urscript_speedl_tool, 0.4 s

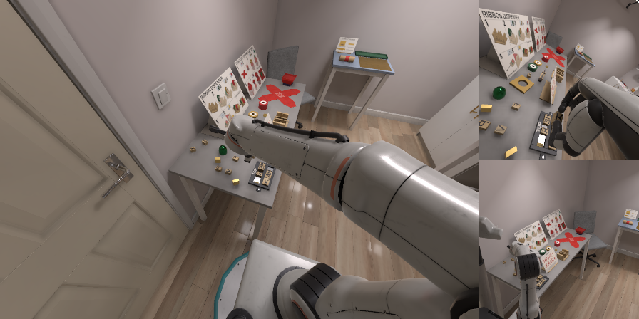R 59 517 462, -1 99 11, 51 -9 86, 12, tips 24 43 155, 25 88 157, 9 64 89, -15 61 79, -31 59 72. Base. Camera 721, 0 77 64, 100 0 0

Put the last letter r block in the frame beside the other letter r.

speedl(in_tool([-0.045, 0.005, 0.089, -0.09, -0.11, 0.99]), a=5)
rq_move(255)
set_thumb([0.000, 0.000, 0.000])
set_index([0.000, 0.000, 0.000])
set_middle([0.000, 0.000, 0.000])
set_ring([0.000, 0.000, 0.000])
set_little([0.000, 0.000, 0.000])
set_base([0.000, 0.000, 0.000])
